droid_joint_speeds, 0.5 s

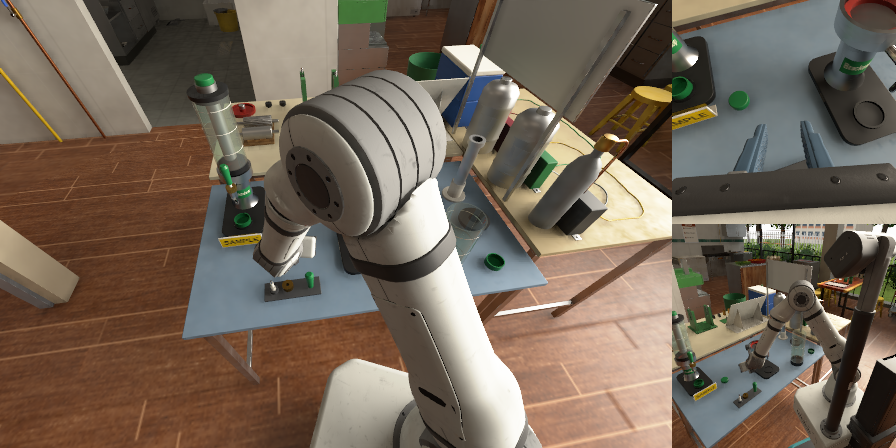R joints -61 29 127 -100 34 -36, 416 385 935, 69 10 -72, 16 -99 1, 36. Torso joints 516. Base. Camera -2 171 1544, 63 17 -76, 26 -96 0

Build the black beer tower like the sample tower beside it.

[-0.34, 0.27, -0.06, -0.26, 0.05, 0.36, 0.67, 0.000, 0.000, 0.000, 0.000]
